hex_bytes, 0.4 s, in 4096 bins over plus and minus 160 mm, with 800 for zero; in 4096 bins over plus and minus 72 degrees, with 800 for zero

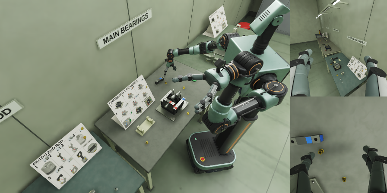R 178 1221 1345, 1 100 0, 81 -1 58, 122, tips 0 -70 146, 12 69 147, -12 69 147. L 111 437 375, -92 17 -36, -36 6 93, 126, tips 0 75 145, 12 -74 147, -12 -74 147. Base. Camera 1315, -5 77 64, 100 7 0

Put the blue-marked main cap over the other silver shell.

7FC8067FC8008008000808008008008008008008008008008037F67EB800800800000800800800800800800800800800B9F87A83D
